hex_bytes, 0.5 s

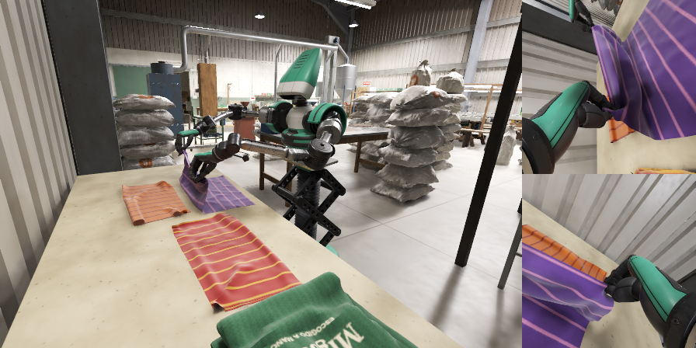R -406 274 1283, -29 92 -26, -79 -39 -47, 0, tips 12 47 123, 22 49 125, 2 47 126, -12 47 122, -28 49 109. L -245 320 965, -48 85 -21, 61 16 -78, 0, tips 10 -48 122, 21 -50 126, 4 -54 127, -12 -47 122, -27 -49 110. Base. Camera 1268, 0 29 96, 100 -1 0

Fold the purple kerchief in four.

8365E176E86C7D1835FFF8008008008008008008008008008008008008008008009398527437CE971978FF9800800800800800800800800800800800800800800800800800800
